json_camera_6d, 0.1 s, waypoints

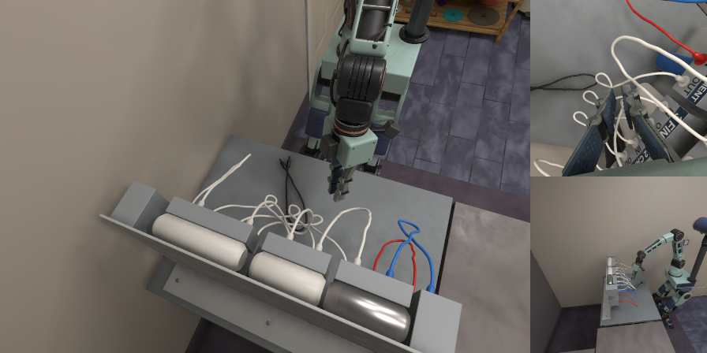R 163 30 718, 3 68 74, 35 68 -64, 13. Base. Camera 948, -14 -47 -87
{"arm": {"position": [0.163, 0.030, 0.718], "rotation": [0.936, -0.279, 0.216, 0.351, 0.681, -0.642], "gripper": 0.013}, "base": [0.000, 0.000, 0.000]}

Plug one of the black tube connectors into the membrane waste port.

{"arm": {"position": [0.138, 0.002, 0.773], "rotation": [0.998, -0.057, -0.029, 0.026, 0.774, -0.632], "gripper": 0.013}, "base": [0.000, 0.000, 0.000]}
